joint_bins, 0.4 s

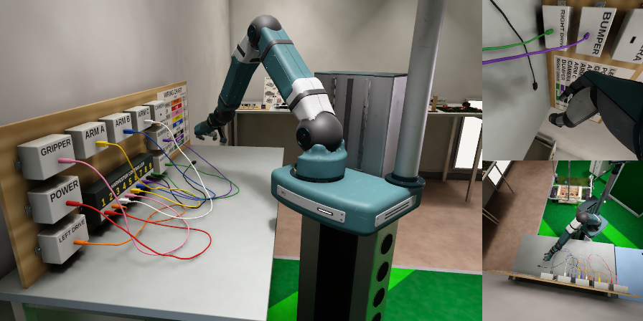R joints 95 36 107 -24 -66, -25 -658 148, -60 -53 -60, 66 -75 -1, 21, tips 15 21 125, 15 71 126, 6 43 75. Torso joints 635. Base. Camera 715 514 491, -59 -75 -31, -78 62 -1

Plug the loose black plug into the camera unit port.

129 167 73 143 128 33 128 132 129 128 128 128 128 128 128 128 128 128 128
